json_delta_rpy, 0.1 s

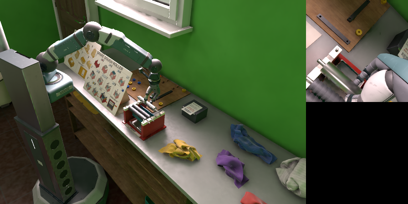R 316 -502 1020, -58 18 -79, 76 -22 -61, 11, tips 16 29 124, 15 66 125, 7 45 63. Base. Camera -643 -1180 1890, 67 45 -59, 57 -82 2

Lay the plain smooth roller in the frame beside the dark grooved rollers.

{"arm": {"position": {"x": -0.5, "y": -0.2, "z": -1.0}, "rotation": {"roll": 0.1, "pitch": 0.1, "yaw": 0.0}, "grip": 0.00}}
